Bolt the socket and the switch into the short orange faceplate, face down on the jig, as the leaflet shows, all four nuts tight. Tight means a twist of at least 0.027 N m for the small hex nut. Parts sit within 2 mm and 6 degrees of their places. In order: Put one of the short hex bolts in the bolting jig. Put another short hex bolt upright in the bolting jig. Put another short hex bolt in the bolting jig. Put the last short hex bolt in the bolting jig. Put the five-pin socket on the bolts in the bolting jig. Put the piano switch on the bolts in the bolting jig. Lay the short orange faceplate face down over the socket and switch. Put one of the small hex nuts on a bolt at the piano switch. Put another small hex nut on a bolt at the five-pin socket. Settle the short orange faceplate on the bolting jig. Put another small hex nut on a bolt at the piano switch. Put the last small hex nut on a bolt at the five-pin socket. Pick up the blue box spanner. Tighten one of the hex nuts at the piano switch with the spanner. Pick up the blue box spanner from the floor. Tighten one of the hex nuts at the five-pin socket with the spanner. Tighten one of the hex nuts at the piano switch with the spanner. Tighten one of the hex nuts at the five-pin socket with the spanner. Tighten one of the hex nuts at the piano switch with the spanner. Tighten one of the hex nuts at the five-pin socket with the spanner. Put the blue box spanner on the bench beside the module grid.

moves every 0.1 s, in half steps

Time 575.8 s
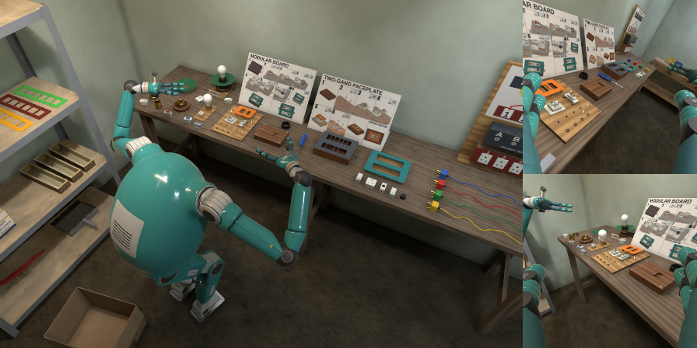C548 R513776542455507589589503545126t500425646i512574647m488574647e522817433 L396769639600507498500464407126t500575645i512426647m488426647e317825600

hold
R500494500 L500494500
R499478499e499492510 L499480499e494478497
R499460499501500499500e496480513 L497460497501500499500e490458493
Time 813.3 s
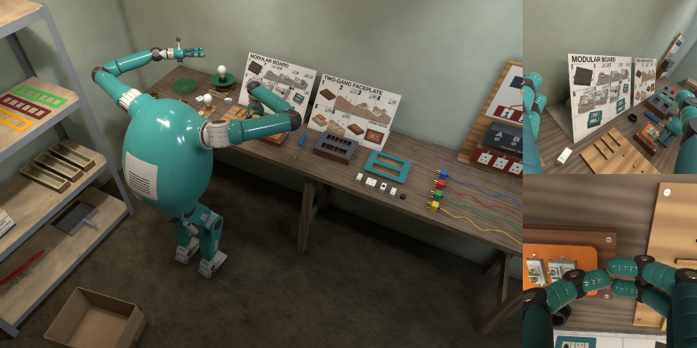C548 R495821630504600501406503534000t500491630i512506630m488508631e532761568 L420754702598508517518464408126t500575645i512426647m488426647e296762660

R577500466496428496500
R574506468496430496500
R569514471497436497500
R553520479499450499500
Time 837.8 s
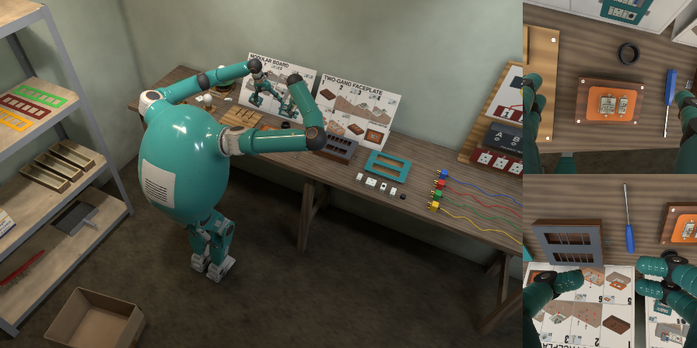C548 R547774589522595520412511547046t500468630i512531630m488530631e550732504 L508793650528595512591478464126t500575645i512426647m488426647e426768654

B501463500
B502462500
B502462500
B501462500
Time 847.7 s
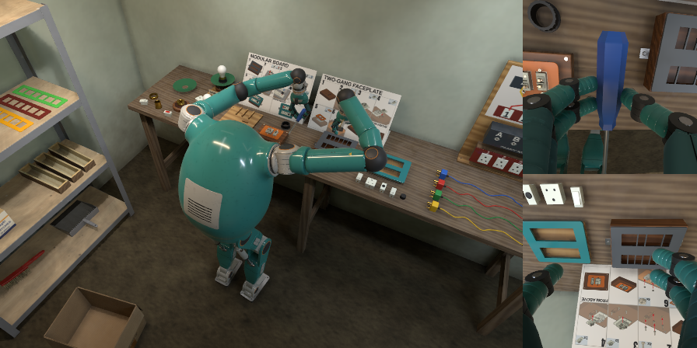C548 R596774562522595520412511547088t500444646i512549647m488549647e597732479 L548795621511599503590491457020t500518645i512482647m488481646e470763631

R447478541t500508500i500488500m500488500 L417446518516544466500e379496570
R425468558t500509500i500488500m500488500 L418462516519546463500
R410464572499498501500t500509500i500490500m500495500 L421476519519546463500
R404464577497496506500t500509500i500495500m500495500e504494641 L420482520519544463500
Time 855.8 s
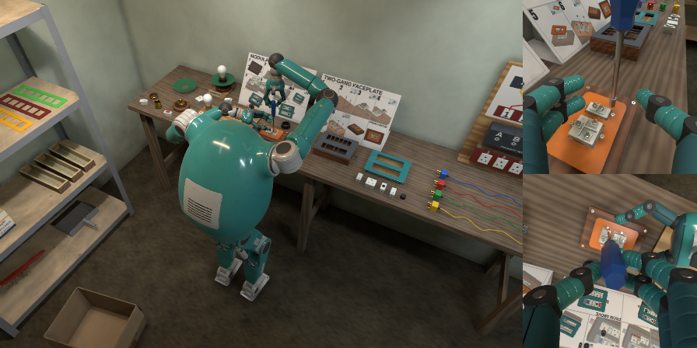C548 R515778621498600501401498510013t500486645i512519647m488513646e568735569 L509813624593534490489501401050t500535645i512467647m488467647e388819608

L528522496
L513510498
hold
hold
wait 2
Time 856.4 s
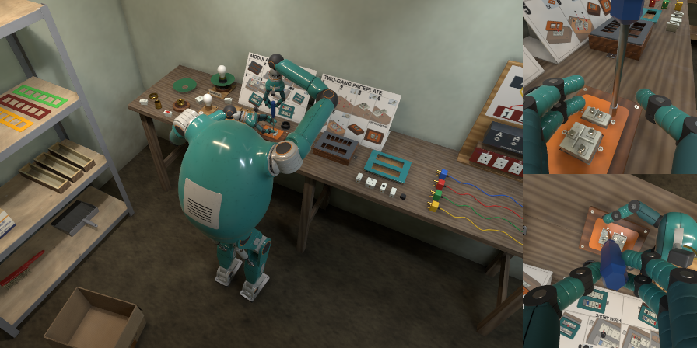C548 R515779621498600500401498510013t500486645i512519647m488513646e568735569 L513816624593535490489501401050t500535645i512467647m488467647e391821608

R500504500499452499500e497502503
R500508500497404497500
R499508499499386499500
R499506499499386499500e496510504
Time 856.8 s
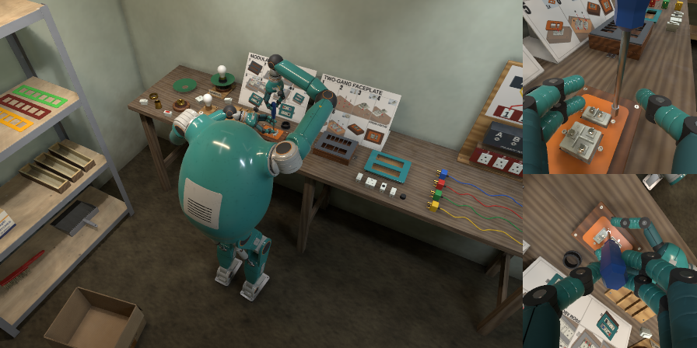C548 R515780621499600499406498465013t500486645i512519647m488513646e567737570 L513816624593535490489501401050t500535645i512467647m488467647e391821608

R499508499500386497500e496498502
R499508501500386497500e496488499
R499510501499386499500e499500501
R499506499499386499500e500508503
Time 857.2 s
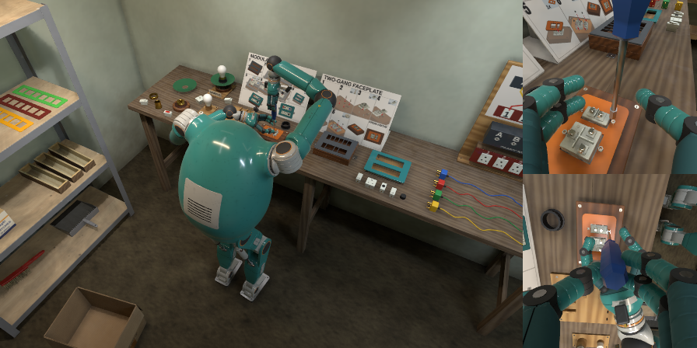C548 R515782621501600498465499406013t500486645i512519647m488513646e567737570 L513816624593535490489501401050t500535645i512467647m488467647e391821608

R500508497499386499500
R499504499500394500500
R499504499500432500500
hold
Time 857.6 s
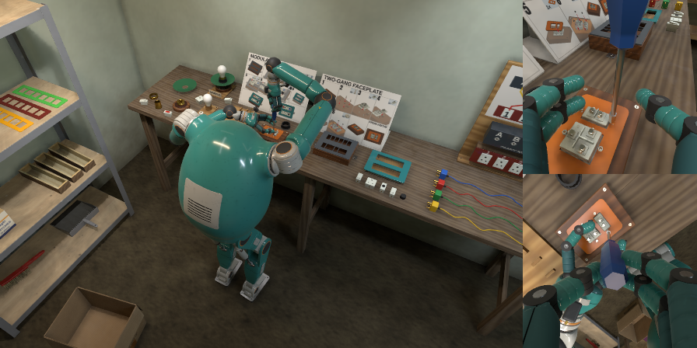C548 R514783620502600499542498409013t500486645i512519647m488513646e567740571 L513816624593535490489501401050t500535645i512467647m488467647e391821608

Ri500487495
hold
R500500500500500500500
R501502499
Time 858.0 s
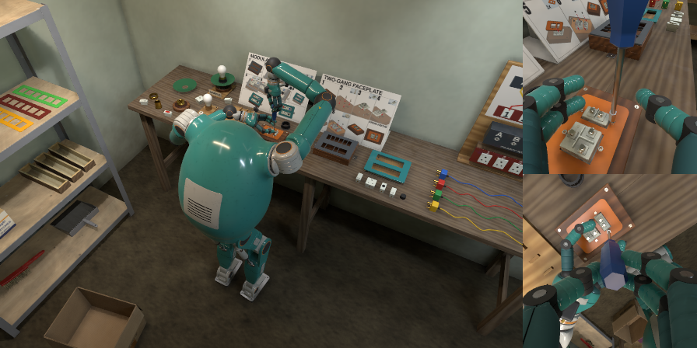C548 R514783620502600499546498411013t500486645i512519646m488513646e567740571 L513816624593535490489501401050t500535645i512467647m488467647e391821608

R501504496
hold
R500500500500498500500
R500500500
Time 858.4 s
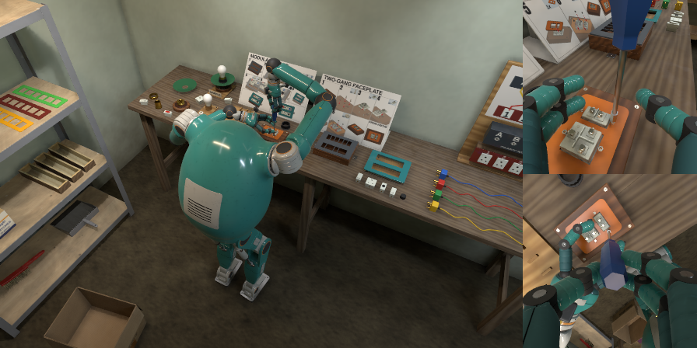C548 R515784620502600499546498411013t500486645i512519646m488513646e567740571 L513816624593535490489501401050t500535645i512467647m488467647e391821608

hold
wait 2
R497500500
hold
hold
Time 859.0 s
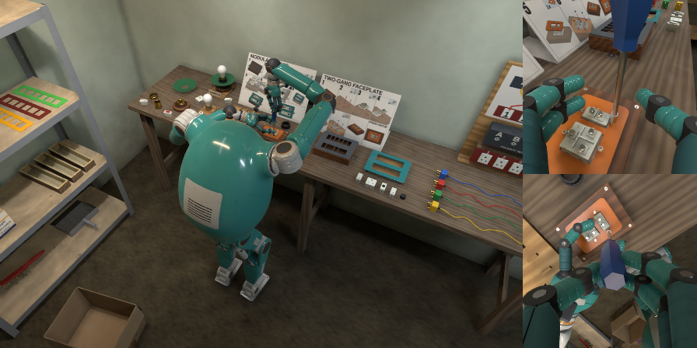C548 R514784620502600499547498412013t500486645i512519646m488513646e567741571 L513816624593535490489501401050t500535645i512467647m488467647e391821608

R500498500
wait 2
R500500500
R500502500
R500504500
R500504500
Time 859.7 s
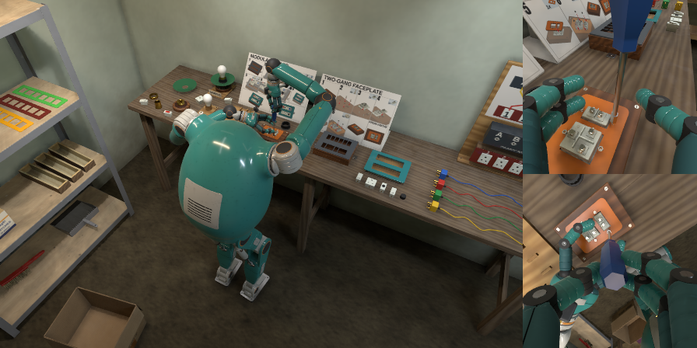C548 R514784620502600499547498412013t500486645i512519646m488513646e567741571 L513816624593535490489501401050t500535645i512467647m488467647e391821608

R500504500
hold
R500502500499500501500
hold
R500502500500508500500
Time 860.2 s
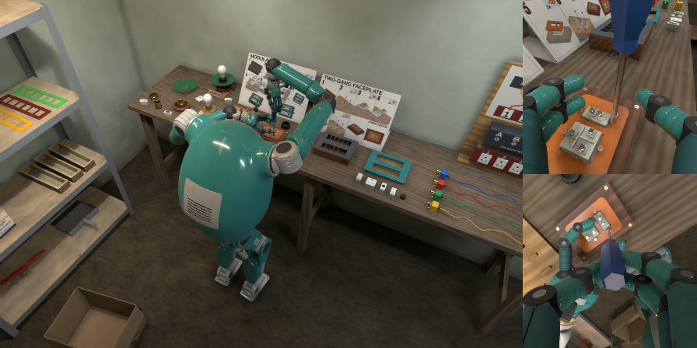C548 R514784620502600499547498412013t500486645i512519646m488513646e567741571 L513816624593535490489501401050t500535645i512467647m488467647e391821608

R500502500501546501500e501490496
R501502501501588501500
R501502501501608501500
R501504501501612501500
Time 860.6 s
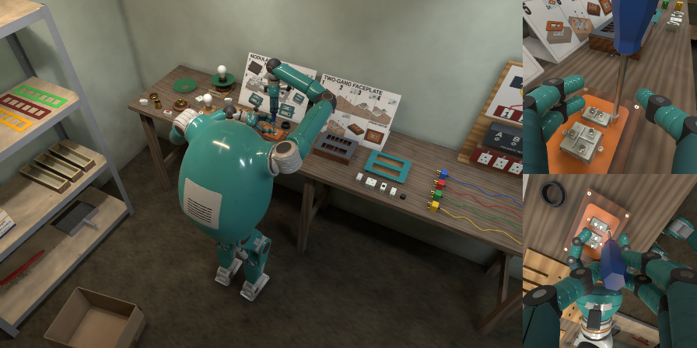C548 R514785620501600499494499400013t500486645i512519646m488513646e568739570 L513816624593535490489501401050t500535645i512467647m488467647e391820608

R501502501501612501500e503488497
R501502501500610503500
R501502501500610503500
R501502501500612500500e501484493
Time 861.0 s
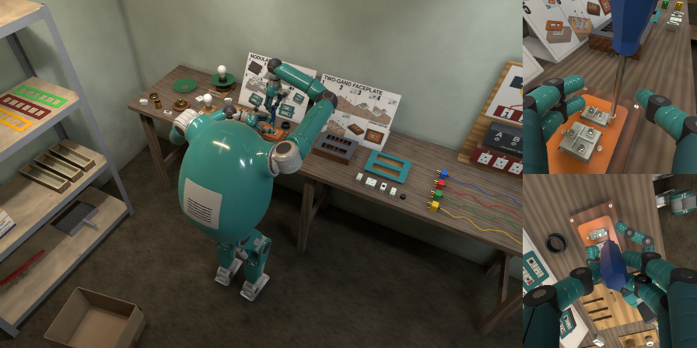C548 R514785620499600499429499429013t500486645i512519646m488513646e568737569 L513816624593535490489501401050t500535645i512467647m488467647e391821608

R503502500500612500500
R501502499501610501500
R501502499500610503500e504486493
R501502499500612503500
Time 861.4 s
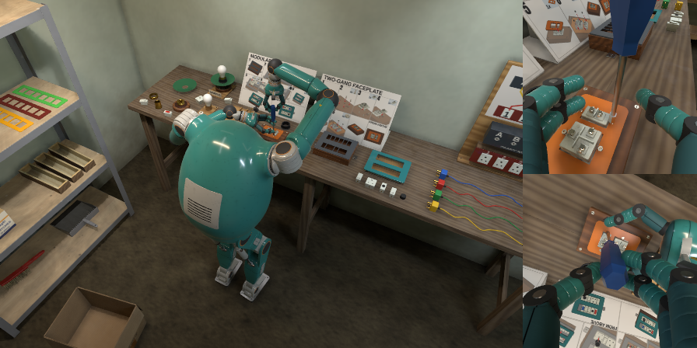C548 R515785620499600500401499515013t500486645i512519646m488513646e569734568 L513816624593535490489501401050t500535645i512467647m488467647e391821608

R501502499501612501500
R501502499501610501500e500482494
R501502499501610501500
R501502499501612501500
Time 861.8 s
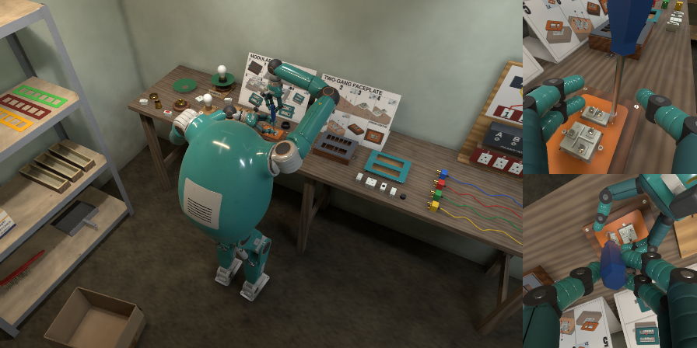C548 R515785620500600502445498584013t500486645i512519646m488513646e569730567 L513816624593535490489501401050t500535645i512467647m488467647e391821608

R499502499500612503500e494482497
R499502499500612503500
R500502500501610501500
R499502499501610501500e491474495
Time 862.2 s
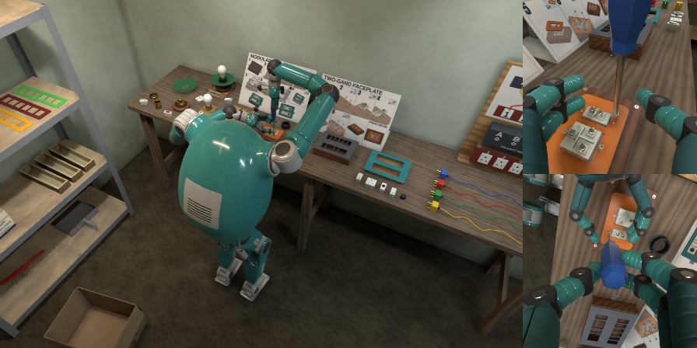C548 R515785620501600502515498599013t500486645i512519646m488513646e568726566 L513816624593535490489501401050t500535645i512467647m488467647e391821608

R499502499501612501500
R499502499501612501500
R500502500500610503500
R499502501500610503500e487476496
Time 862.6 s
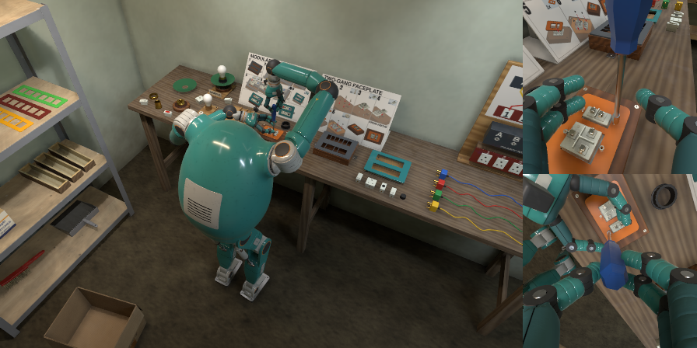C548 R515785619502600501589498546013t500486645i512519646m488513646e566722565 L513816624593535490489501401050t500535645i512467647m488467647e391821608

R499502501500612500500
R497502500500604500500
R500502500501564501500
R500502500500524500500
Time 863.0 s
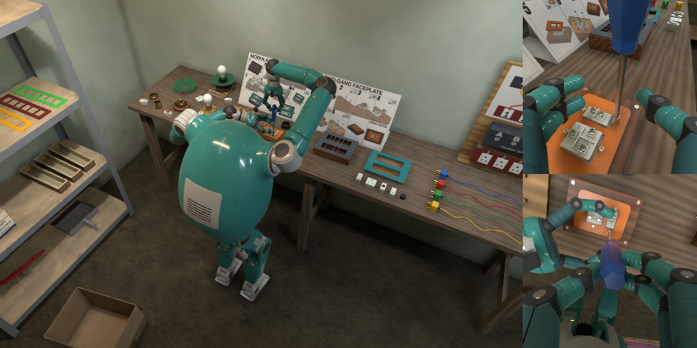C548 R514785619502600500598498482013t500486645i512519646m488513646e563718564 L513816624593535490489501401050t500535645i512467647m488467647e391820608

R500502500500504500500
Rt500511496i500486495m500493498
hold
R500500500
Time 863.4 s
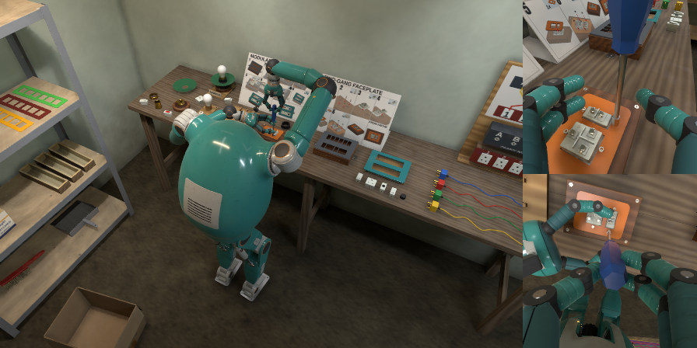C548 R514785619502600500597498477013t500486645i512519646m488513646e563717564 L513816624593535490489501401050t500535645i512467647m488467647e391821608

R500496500
R501492501500482500500
R501490501500440500500
R500492500499404499500e506512503
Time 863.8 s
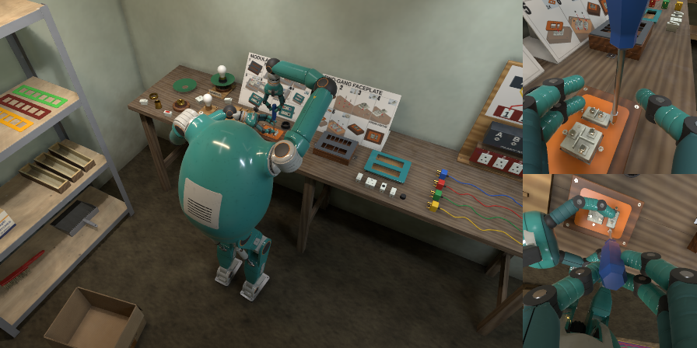C548 R514783619502600500600498497013t500486646i512518646m488512646e564719564 L513816624593535490489501401050t500535645i512467647m488467647e391821608

R499496501500392497500e506512503 L501502499
R499496501500390497500 L503504497
R500498500499390499500 L507506493
R500498500499390499500 L511506491
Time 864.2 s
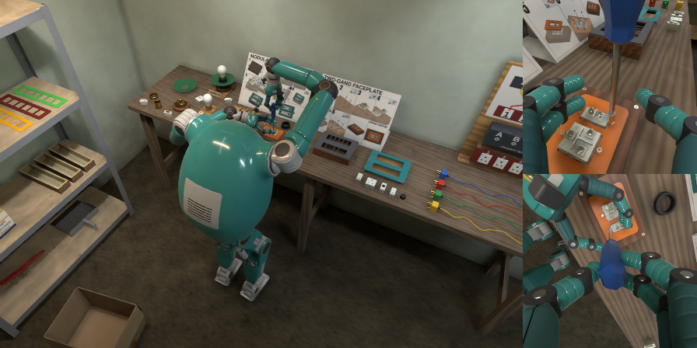C548 R514782620502600502570498571013t500486646i512518646m488512646e566722565 L514817623593535490489501401050t500535645i512467647m488467647e392821608

R500500500499392499500e507518504 L511510488
R499498501499392499500 L510512490
R497496500499390499500 L507512493
R499498499499390499500e506516503 L504512496
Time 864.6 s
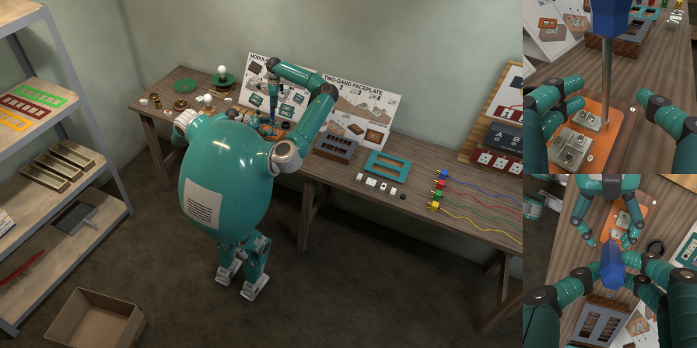C548 R514782620501600502496498600013t500486646i512518646m488512646e567727566 L516819621593535490489501401050t500535645i512467647m488467647e394823606

R500500500499390499500 L503512497
R500498500499390499500
R500498500499390499500e502516504
R500498500499390499500 L499502501
